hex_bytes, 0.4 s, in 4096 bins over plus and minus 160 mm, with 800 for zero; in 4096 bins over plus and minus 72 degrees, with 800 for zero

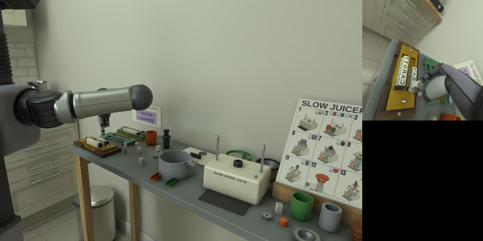R -362 396 1143, 3 99 -12, -29 12 95, 6, tips 13 26 104, 13 51 105, 6 38 53, -8 36 46. Base. Camera 1331, 1 28 96, 100 -2 0

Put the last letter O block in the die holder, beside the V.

92AA1A7FE82C877B67FFF800800800800800800800800800800800800800800800
